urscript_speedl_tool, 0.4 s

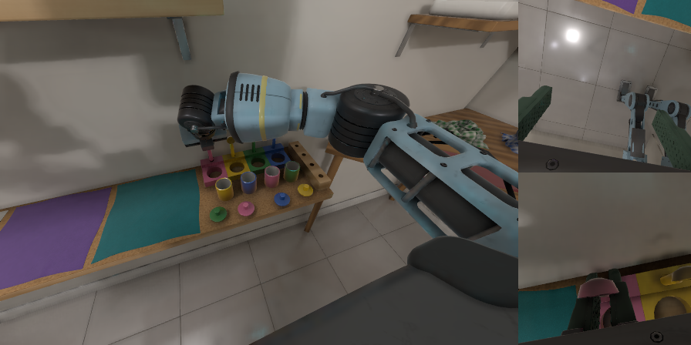R -164 333 448, -19 82 54, 94 0 33, 11. L -401 201 -11, 0 100 0, 94 0 35, 110. Base. Head -20 46. Camera 440, 0 72 70, 100 0 0

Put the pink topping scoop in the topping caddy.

speedl(in_tool([-0.010, 0.001, 0.015, 0.00, 0.00, 0.00]), a=5) # right
rq_move(240) # right
speedl(in_tool([0.000, 0.000, 0.000, 0.00, 0.00, 0.00]), a=5) # left
rq_move(0) # left
set_base([0.000, 0.000, 0.000])
set_head([0.00, 0.00])
